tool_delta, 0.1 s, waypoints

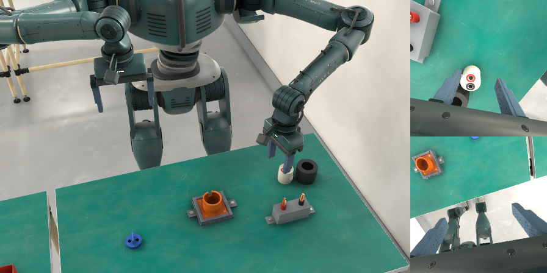R -194 668 852, 0 100 0, -98 0 -20, 110. L 195 883 866, 0 100 0, -50 0 86, 58. Base. Camera 958, 0 67 74, 100 1 0

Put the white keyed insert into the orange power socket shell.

R500500500 L498499506500500508500 B500500500
